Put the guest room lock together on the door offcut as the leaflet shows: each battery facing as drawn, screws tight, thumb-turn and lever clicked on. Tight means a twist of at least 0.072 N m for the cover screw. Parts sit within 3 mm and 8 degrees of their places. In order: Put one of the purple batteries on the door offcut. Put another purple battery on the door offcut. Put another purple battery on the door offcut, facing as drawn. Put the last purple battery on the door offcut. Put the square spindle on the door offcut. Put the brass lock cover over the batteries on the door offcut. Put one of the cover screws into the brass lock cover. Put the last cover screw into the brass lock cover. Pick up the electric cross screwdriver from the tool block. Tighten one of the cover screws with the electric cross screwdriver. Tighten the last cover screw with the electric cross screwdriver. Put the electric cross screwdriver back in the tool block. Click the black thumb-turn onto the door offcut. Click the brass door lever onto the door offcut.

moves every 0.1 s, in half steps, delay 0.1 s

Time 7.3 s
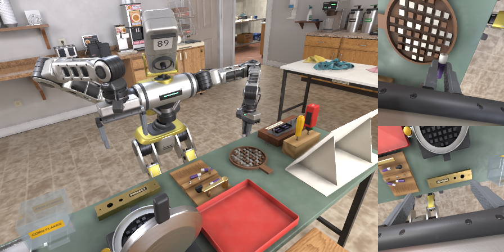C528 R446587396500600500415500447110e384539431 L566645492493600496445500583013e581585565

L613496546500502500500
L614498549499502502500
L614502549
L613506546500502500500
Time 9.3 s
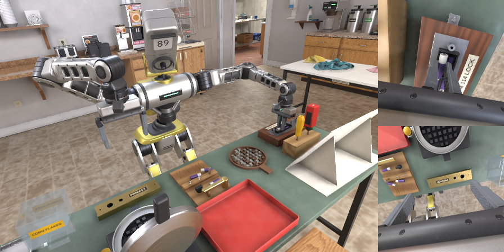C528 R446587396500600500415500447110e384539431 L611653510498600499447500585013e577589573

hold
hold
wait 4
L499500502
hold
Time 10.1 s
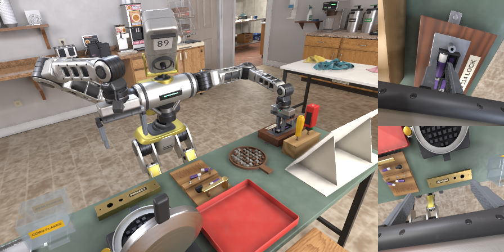C528 R446587396500600500415500447110e384539431 L611654511501600500447501585018e576589574

hold
hold
L496482499
L487466493
L453464477500498500500
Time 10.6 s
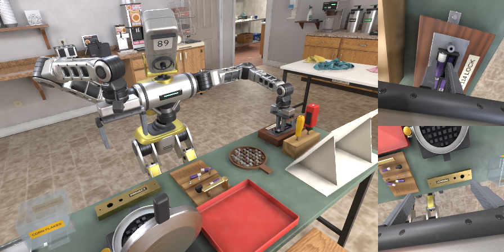C528 R446587396500600500415500447110e384539431 L610651510501600500447501585018e576589574

L416472460502498501503
L398480447
L391488441499498502500
L391494436
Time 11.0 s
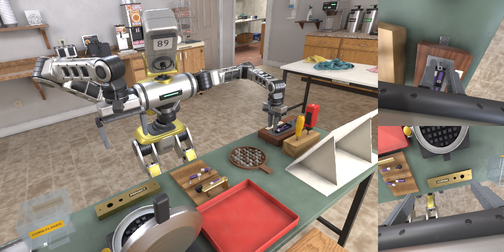C528 R446587396500600500415500447110e384539431 L592645501501600500446500584021e578587571

L390498434499498502500
L394502429e531472418
L397504426499498502500e529462398
L400504423e523464381
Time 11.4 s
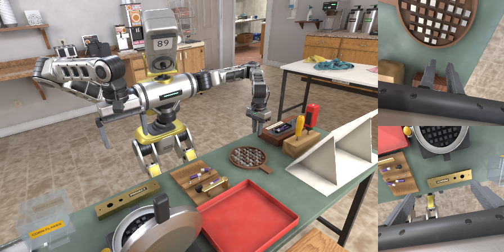C528 R446587396500600500415500447110e384539431 L569645486501600500445500583021e585581553

L401506419501496503500
L405508416
L408508411
L412512408497498501500
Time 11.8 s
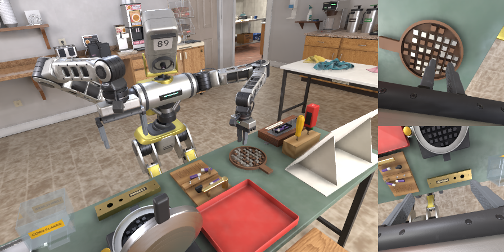C528 R446587396500600500415500447110e384539432 L547646468500600501443499582021e585577523

L414514406e463496370
L417516403499498502500e452500377
L423518399e441508384
L426522398500498500500
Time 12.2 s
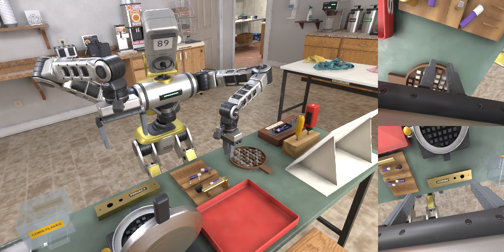C528 R446587396500600500415500447110e384539432 L529650448500600501442499581021e575577496

L431526400
L447532420497498501500
L468534446
L485522471
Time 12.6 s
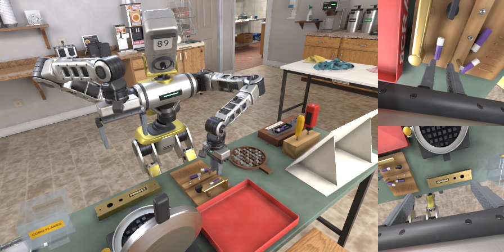C528 R446587396500600500415500447110e384539432 L516656430500600501441499581021e562583480

hold
hold
hold
hold
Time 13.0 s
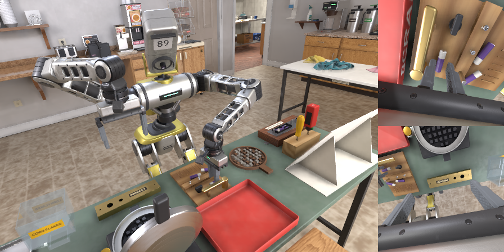C528 R446587396500600500415500447110e384539432 L514658427500600501441499581021e561584479

hold
L503500499
hold
L501500498
hold
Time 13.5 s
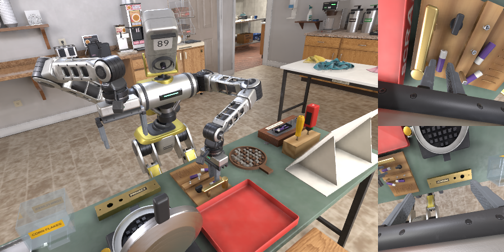C528 R446587396500600500415500447110e384539431 L515657427500600500441500580021e561584479

hold
L497514501500502500497
L496526501
L496528499498502499500
L498524499e497508497
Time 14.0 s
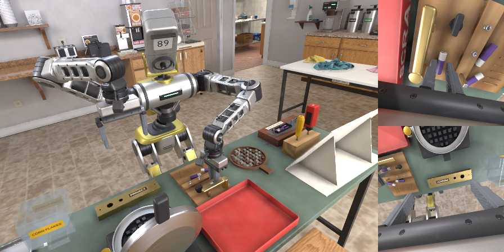C528 R446587396500600500415500447110e384539431 L514661427500600500441500581018e560586478

L499514502e495498496
L500504500e500498500
hold
L500500500500500500482
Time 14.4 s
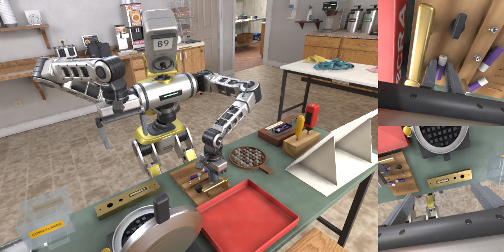C528 R446587396500600500415500447110e384539431 L514664427500600500442500581018e560586478

hold
hold
hold
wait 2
L505480504
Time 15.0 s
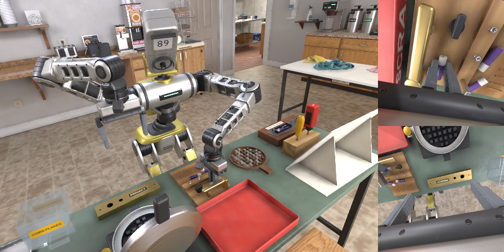C528 R446587396500600500415500447110e384539431 L514664427500600500442500581013e560586478

L513458511
L539446533
L567446557501502503500
L586456570e572468591
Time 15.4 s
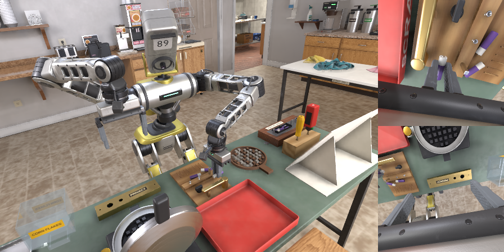C528 R446587396500600500415500447110e384539431 L522653434499600499442500582013e569580487

L592466577499500502500e566472602
L591474579499502502500
L593480579499502502500
L595482580499502502500
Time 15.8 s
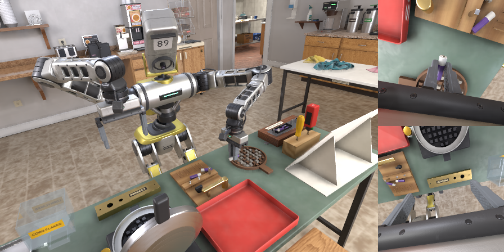C528 R446587396500600500415500447110e384539431 L543647451498600498443501582013e582577511

L595484580
L595488580501502503500e516508618
L596490578e506506616
L595492580499502502500
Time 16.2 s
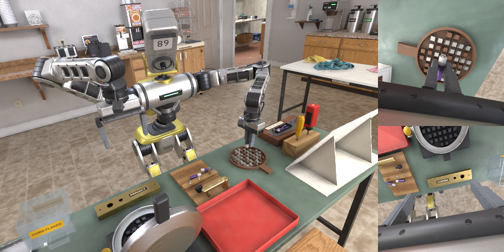C528 R446587396500600500415500447110e384539431 L563644468496600497444500583013e586579538

L595494580
L595496580499500502500
L596498578499500502500
L596500578499502502500
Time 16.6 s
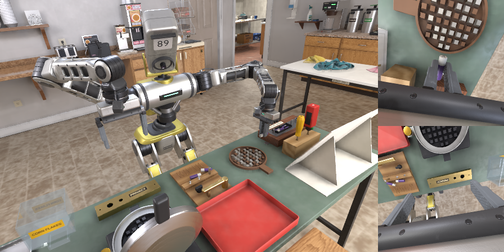C528 R446587396500600500415500447110e384539431 L584643486493600496445500583013e583584560

L595500580
L595502580500502500500
L596506578499502502500
L596512578
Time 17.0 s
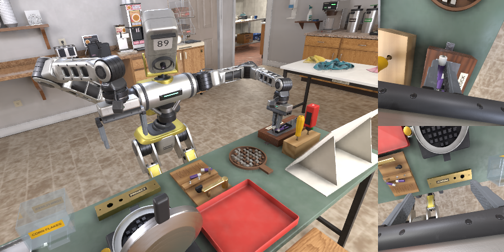C528 R446587396500600500415500447110e384539431 L608644506491599495446499584013e578587571

L591516574498502499500
L571524559
L546528537500500500500
L524518517
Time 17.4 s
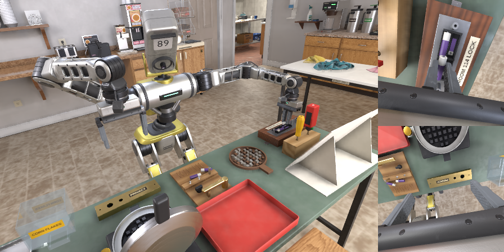C528 R446587396500600500415500447110e384539432 L620648517490599494447500585013e577588573

hold
hold
hold
L500500500
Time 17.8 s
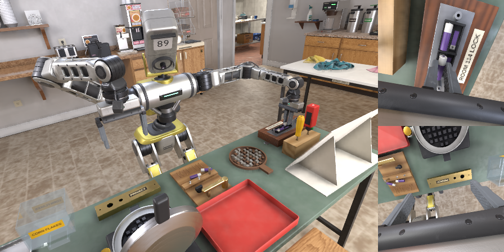C528 R446587396500600500415500447110e384539431 L621649517491599495447500585013e577588572

hold
L500506500
L499512497497500501500
L499514497
L500512500
L502508501
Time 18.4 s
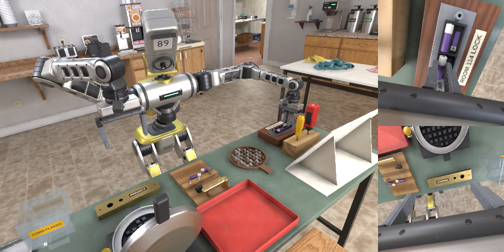C528 R446587396500600500415500447110e384539432 L621651517490599493447500585013e577588572

L504504501503502499500
L502508501508502490500
L499510502510500482510
L499508502507498486505
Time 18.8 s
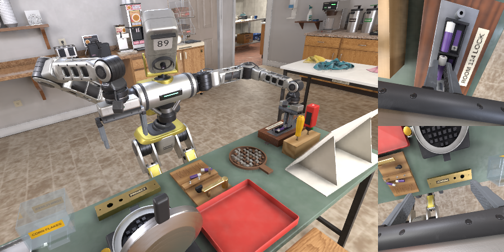C528 R446587396500600500415500447110e384539432 L622653517495600497447500585013e577588573

L500502500
hold
hold
hold
L499484497
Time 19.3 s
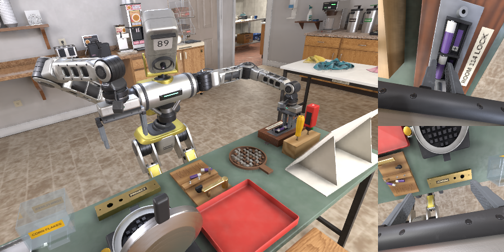C528 R446587396500600500415500447110e384539431 L622654517500600499447500585018e577588573

L489468494500502500500
L457464477500506500500
L426470457500510500503
L409480445500512500500
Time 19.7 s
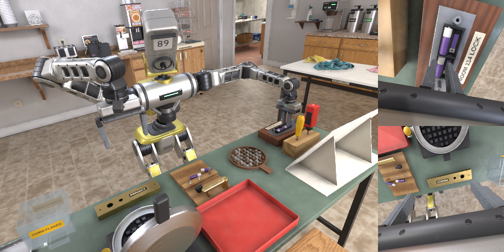C528 R446587396500600500415500447110e384539431 L615647514500600499449501586018e576588574

L400488442502512501500
L396494440502512501500
L395496438499512502500
L395500438499512502500
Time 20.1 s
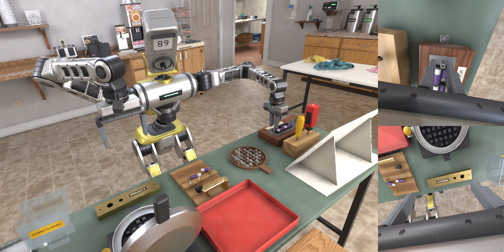C528 R446587396500600500415500447110e384539431 L594645501500600500458500591021e578587570

L397502438499512502500
Re500500500 L397502438499514502500e528486433
L395504438499514502500
L397504438500512500500
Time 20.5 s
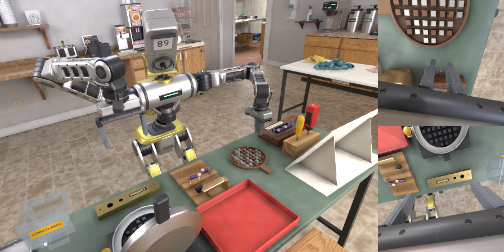C528 R446587396500600500415500447110e384539432 L571645487500600500467500594021e584585555

L396508440500512500500
L396508440499512502500
L397508438499512502500e502490380
L397510438499514502500e489490373
